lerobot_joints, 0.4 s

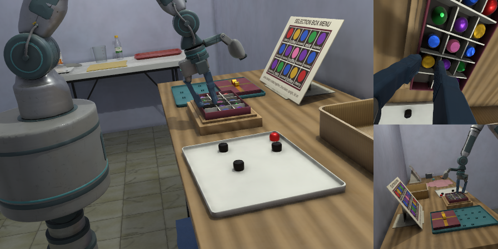R joints 20 27 123 1 16 88, 501 -171 77, 22 -8 -97, 92 -32 23, 29. Torso joints 157. Base. Camera -7 -1086 376, 39 86 -33, 89 -44 -11
{"j1.pos": 20.1, "j2.pos": 27.3, "j3.pos": 123.0, "j4.pos": 0.8, "j5.pos": 16.2, "j6.pos": 88.3, "grip.pos": 32, "t1.pos": 156.7, "forward.pos": 0.0, "left.pos": 0.0, "turn_left.pos": 0.0}

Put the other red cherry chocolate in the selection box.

{"j1.pos": 22.8, "j2.pos": 25.1, "j3.pos": 120.6, "j4.pos": 6.8, "j5.pos": 21.4, "j6.pos": 73.2, "grip.pos": 32, "t1.pos": 156.7, "forward.pos": 0.1, "left.pos": 0.2, "turn_left.pos": 0.0}
